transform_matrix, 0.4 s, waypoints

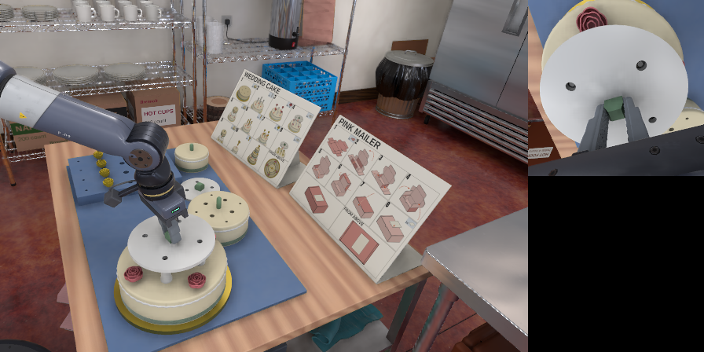R 579 -198 939, 17 3 -98, -24 97 -1, 22. Base. Camera 410 -829 1502, 44 72 -53, 88 -47 9
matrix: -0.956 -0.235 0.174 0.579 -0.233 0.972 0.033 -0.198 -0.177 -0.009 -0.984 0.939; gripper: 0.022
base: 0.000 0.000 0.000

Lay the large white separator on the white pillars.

matrix: -0.956 -0.236 0.175 0.578 -0.234 0.972 0.033 -0.198 -0.178 -0.009 -0.984 0.921; gripper: 0.000
